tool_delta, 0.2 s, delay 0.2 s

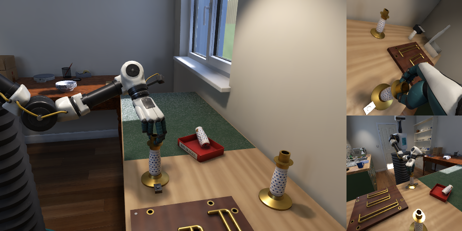R -54 362 708, 1 100 1, 62 0 -79, 22, tips 14 28 124, 24 65 125, 6 65 125, -10 43 56, -22 42 51. Base. Camera 526, 1 37 93, 100 -2 0

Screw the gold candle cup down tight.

R501499500499499550485t504513497i499493498m500493497r500500500l500500500 B500500500
